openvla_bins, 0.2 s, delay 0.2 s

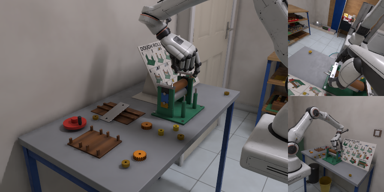R 191 -110 1151, 16 77 61, 82 24 -52, 47, tips 22 19 177, 22 111 178, 9 63 89, -15 61 79, -31 59 72. Base. Camera 496, 1 -93 -38

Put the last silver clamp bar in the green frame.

128 132 130 128 128 128 60 127 122 129 127 133 129 128 128 128 128 128 128 128 128 128 128 128 128
